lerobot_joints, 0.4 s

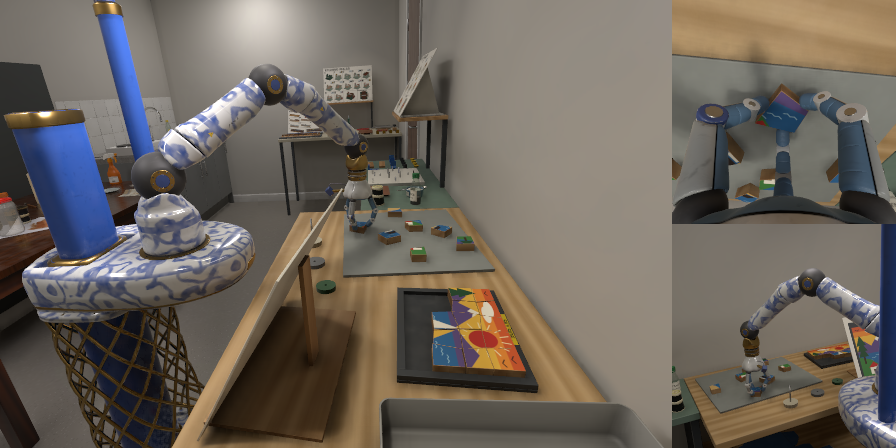R joints -36 51 3 80 -2 50 -29, 495 339 35, -1 0 -100, 38 93 -1, 42, tips 0 -28 145, 26 13 146, -27 14 146. Torso joints 589. Base. Camera 525 -754 448, -9 93 -35, 100 7 -6
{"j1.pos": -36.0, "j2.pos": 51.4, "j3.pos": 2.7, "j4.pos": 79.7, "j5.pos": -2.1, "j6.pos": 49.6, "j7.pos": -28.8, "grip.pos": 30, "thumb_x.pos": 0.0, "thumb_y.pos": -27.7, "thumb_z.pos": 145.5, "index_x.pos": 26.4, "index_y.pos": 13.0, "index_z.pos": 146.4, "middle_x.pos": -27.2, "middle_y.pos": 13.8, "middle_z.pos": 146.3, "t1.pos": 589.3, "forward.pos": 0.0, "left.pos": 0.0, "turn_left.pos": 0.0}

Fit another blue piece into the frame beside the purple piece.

{"j1.pos": -35.2, "j2.pos": 48.3, "j3.pos": 2.5, "j4.pos": 80.3, "j5.pos": -1.7, "j6.pos": 52.0, "j7.pos": -28.2, "grip.pos": 20, "thumb_x.pos": 0.0, "thumb_y.pos": -25.0, "thumb_z.pos": 144.5, "index_x.pos": 17.3, "index_y.pos": 11.0, "index_z.pos": 143.4, "middle_x.pos": -19.3, "middle_y.pos": 11.1, "middle_z.pos": 144.2, "t1.pos": 589.3, "forward.pos": 0.0, "left.pos": 0.0, "turn_left.pos": 0.0}
